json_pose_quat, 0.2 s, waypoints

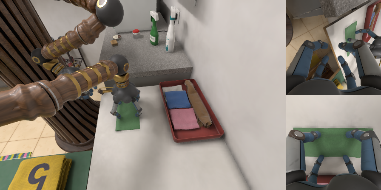R 582 -69 841, 0 0 -100, 35 94 0, 114, tips 0 -67 179, 66 0 179, 0 67 179, -66 0 179. L 341 -55 884, 67 6 -74, 46 75 47, 53, tips 0 37 179, 37 0 179, 0 -36 179, -36 0 179. Base. Camera 834 -444 1419, -26 62 -74, 94 33 -5
{"right": {"position": [0.582, -0.069, 0.841], "rotation": [0.001, -0.176, -0.984, -0.001], "gripper": 0.114, "thumb": [0.000, -0.067, 0.179], "index": [0.066, 0.000, 0.179], "middle": [0.000, 0.067, 0.179], "ring": [-0.066, 0.000, 0.179]}, "left": {"position": [0.341, -0.055, 0.884], "rotation": [0.326, 0.319, 0.877, 0.151], "gripper": 0.053, "thumb": [0.000, 0.037, 0.179], "index": [0.037, 0.000, 0.179], "middle": [0.000, -0.036, 0.179], "ring": [-0.036, 0.000, 0.179]}, "base": [0.000, 0.000, 0.000]}

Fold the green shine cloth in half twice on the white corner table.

{"right": {"position": [0.581, -0.069, 0.839]}, "left": {"thumb": [0.000, 0.036, 0.179]}}
